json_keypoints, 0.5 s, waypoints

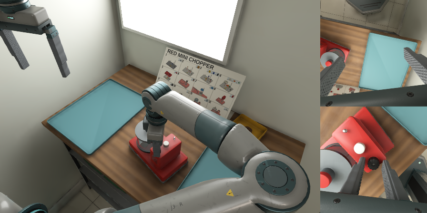R 458 -330 153, 0 0 -100, -99 -16 0, 36. L 435 0 461, 0 0 -100, 0 100 0, 128. Camera 48 -456 803, 68 19 -71, 27 -96 0
{"right": {"points": [458.0, -331.0, 273.2, 485.5, -326.0, 153.2, 430.0, -335.0, 153.2]}, "left": {"points": [435.6, -0.7, 580.7, 435.2, 73.5, 460.8, 435.3, -74.5, 460.6]}}

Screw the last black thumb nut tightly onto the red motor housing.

{"right": {"points": [494.4, -379.8, 308.7, 515.7, -360.5, 188.9, 473.9, -398.1, 188.6]}, "left": {"points": [435.1, -0.2, 580.9, 434.9, 73.8, 460.9, 434.9, -74.2, 460.9]}}
